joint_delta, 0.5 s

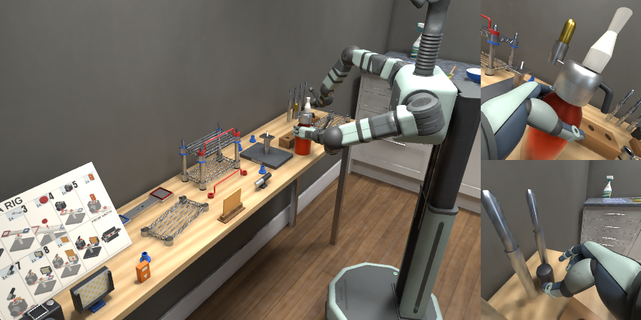R joints 103 49 -3 75 26 34 86, 439 -698 64, 70 -34 -63, -45 -89 -1, 33, tips 13 9 105, 13 72 105, 5 37 63, -8 34 56. L joints 66 -7 57 79 -35 46 -23, 450 -267 120, 14 -95 -27, -99 -14 -1, 70, tips 13 2 105, 17 -82 106, 3 -79 107, -10 -81 104. Torso joints 837. Base. Camera 428 1490 914, 16 -86 -49, -98 -18 1

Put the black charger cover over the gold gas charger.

R444489532435494468501494t500504500i500495500m500499500r500500499 L500500499499499499501485t499464499i499514502m501515498r500510501 B500500500
